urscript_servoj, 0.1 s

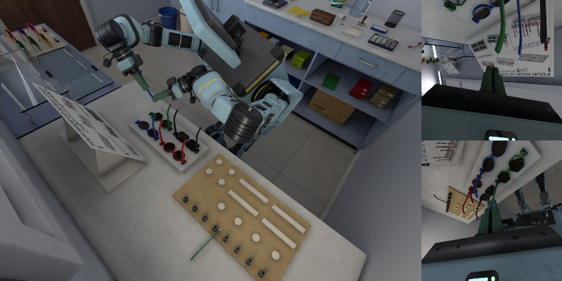R joints 143 16 -76 62 127 -101 82, 551 -33 243, -26 45 -85, -44 -84 -31, 4. L joints 152 25 -96 128 -135 78 -104, 527 -2 196, 86 -29 -41, 44 84 32, 3. Torso joints 252. Base. Camera 702 662 793, -35 -49 -80, -85 52 6
servoj([2.5014, 0.2840, -1.3179, 1.0803, 2.2081, -1.7711, 1.4331]) # right
rq_move(246) # right
servoj([2.6601, 0.4280, -1.6722, 2.2341, -2.3561, 1.3661, -1.8214]) # left
rq_move(248) # left
set_torso([0.252])
set_base([0.000, 0.000, 0.0000])

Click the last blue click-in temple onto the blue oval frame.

servoj([2.5018, 0.2831, -1.3186, 1.0788, 2.2081, -1.7745, 1.4330]) # right
rq_move(255) # right
servoj([2.6607, 0.4270, -1.6743, 2.2351, -2.3605, 1.3689, -1.8212]) # left
rq_move(255) # left
